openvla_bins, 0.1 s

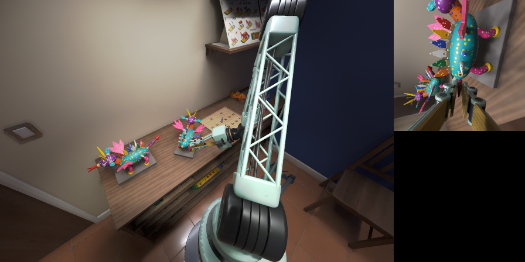R -19 95 879, -86 28 43, 49 71 50, 10. Camera 832, 0 -71 -70

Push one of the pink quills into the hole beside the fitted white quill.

128 128 128 128 127 128 0
